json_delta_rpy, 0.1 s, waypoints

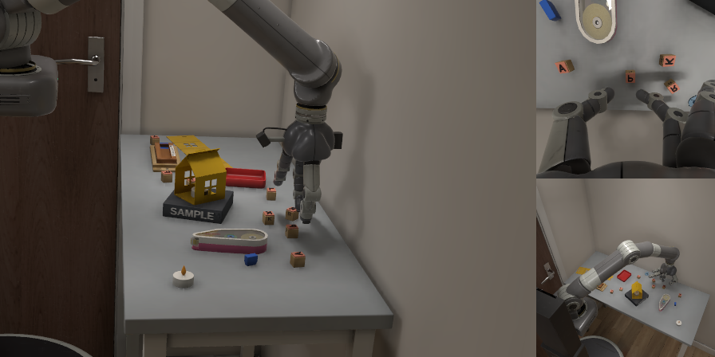R 639 -366 70, 2 -1 -100, 8 100 0, 36, tips 0 -31 176, 30 123 159, 0 28 178, -30 123 159. Camera 188 -1761 617, 25 91 -32, 97 -23 8

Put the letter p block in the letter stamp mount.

{"arm": {"position": {"x": -4.1, "y": 2.9, "z": -10.0}, "rotation": {"roll": 0.1, "pitch": 0.7, "yaw": 0.0}, "thumb": {"thumb_x": 0.0, "thumb_y": 0.1, "thumb_z": 0.1}, "index": {"index_x": 0.0, "index_y": 2.8, "index_z": -2.8}, "middle": {"middle_x": 0.0, "middle_y": 0.8, "middle_z": -0.4}, "ring": {"ring_x": 0.0, "ring_y": 2.8, "ring_z": -2.8}}}
